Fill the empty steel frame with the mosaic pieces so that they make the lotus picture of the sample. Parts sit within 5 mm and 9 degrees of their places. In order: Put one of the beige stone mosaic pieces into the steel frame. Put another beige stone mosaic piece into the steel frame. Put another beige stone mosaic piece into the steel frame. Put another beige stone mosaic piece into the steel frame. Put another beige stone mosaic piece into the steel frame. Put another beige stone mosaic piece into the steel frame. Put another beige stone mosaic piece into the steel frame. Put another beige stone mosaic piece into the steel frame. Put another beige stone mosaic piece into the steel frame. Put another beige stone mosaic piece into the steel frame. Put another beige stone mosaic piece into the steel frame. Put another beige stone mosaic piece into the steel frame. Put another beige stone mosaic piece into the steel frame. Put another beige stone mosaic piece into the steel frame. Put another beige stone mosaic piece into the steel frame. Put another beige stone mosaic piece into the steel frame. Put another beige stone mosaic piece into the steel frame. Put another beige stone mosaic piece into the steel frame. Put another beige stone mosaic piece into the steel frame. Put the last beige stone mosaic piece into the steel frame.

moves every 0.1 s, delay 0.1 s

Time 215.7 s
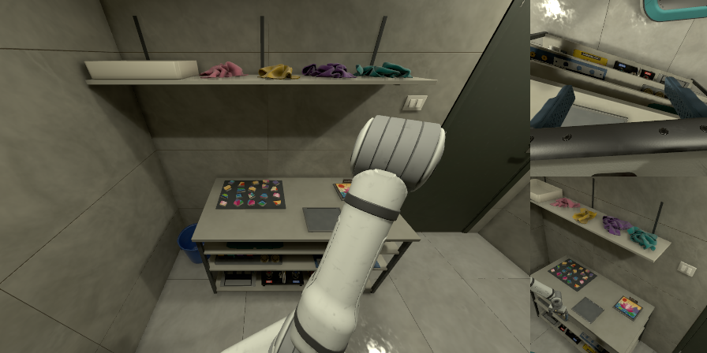C534 R587655361500600500408500461110e548529307

hold
B503500502
B510500508
B520500517
B530501528
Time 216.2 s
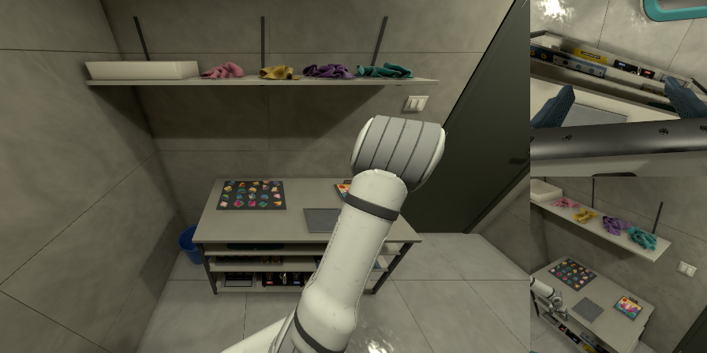C534 R586655361500600500408500461110e548529307

B538501538
R499500501 B544501545
B548502551
B550503556
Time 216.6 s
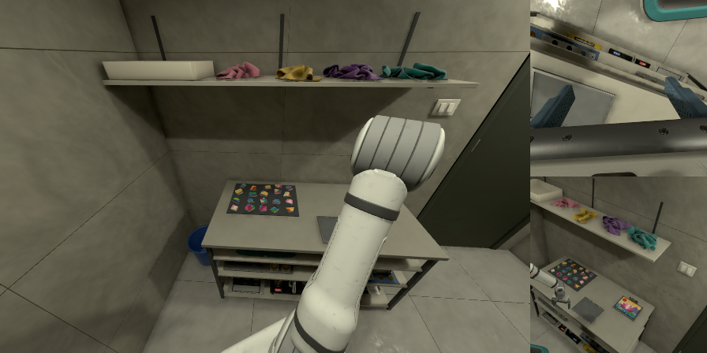C534 R586655361500600500408500461110e549529305

B549503556
B545504553
B540505546
B532505537
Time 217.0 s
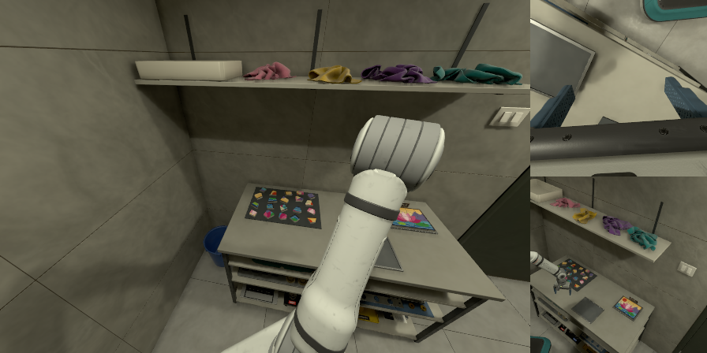C534 R586655361500600500408500461110e549529305

B523506523
B512507510
R501500498 B505508495
B505508484
